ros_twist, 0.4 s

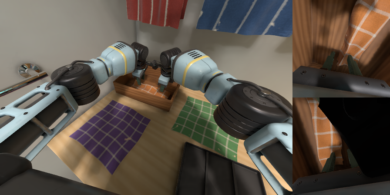R 706 18 50, 24 7 -97, 95 -23 22, 37. L 750 165 45, 24 4 -97, -95 23 -22, 40. Base. Head 12 45. Camera 216 17 442, 69 15 -71, 21 -98 0

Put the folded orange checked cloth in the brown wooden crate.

right_twist: {linear: {x: -0.042, y: 0.005, z: 0.064}, angular: {x: 0.00, y: 0.10, z: -0.01}}
right_gripper: {position: 0.041}
left_twist: {linear: {x: -0.042, y: 0.005, z: 0.062}, angular: {x: 0.03, y: 0.12, z: 0.00}}
left_gripper: {position: 0.043}
cmd_vel: {linear: {x: 0.000, y: 0.000}, angular: {z: 0.000}}
head: {pan: 0.00, tilt: 0.00}
